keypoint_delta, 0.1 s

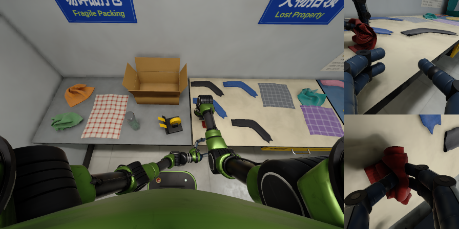R 257 884 429, 57 82 -5, 82 -57 -7, 5, tips 0 -11 146, 12 10 149, -12 12 148. L 232 901 253, 74 9 67, 67 0 -74, 46, tips 0 32 145, 12 -31 147, -12 -31 146. Base. Head 0 62. Camera 1747, 0 88 47, 100 0 0

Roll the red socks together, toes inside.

R474514500532478501520479503t500509496i500490496m500490496 L500500500503500497497500503t500500500i500500500m500500500 B500500500 E501500
